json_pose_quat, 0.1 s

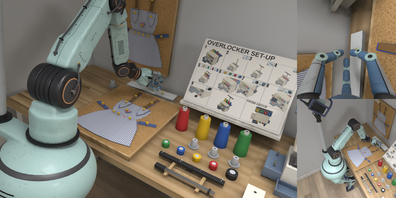R 594 -50 71, 76 -43 -49, -32 41 -85, 18, tips 0 -17 147, 15 9 146, -15 9 146. Base. Camera -525 -574 668, 78 40 -49, 50 -86 9
{"arm": {"position": [0.594, -0.050, 0.071], "rotation": [0.297, -0.358, 0.786, -0.408], "gripper": 0.018, "thumb": [0.000, -0.017, 0.147], "index": [0.015, 0.009, 0.146], "middle": [-0.015, 0.009, 0.146]}, "base": [0.000, 0.000, 0.000]}

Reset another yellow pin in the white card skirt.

{"arm": {"position": [0.595, -0.052, 0.069], "rotation": [0.308, -0.306, 0.824, -0.364], "index": [0.015, 0.009, 0.147], "middle": [-0.016, 0.009, 0.146]}}
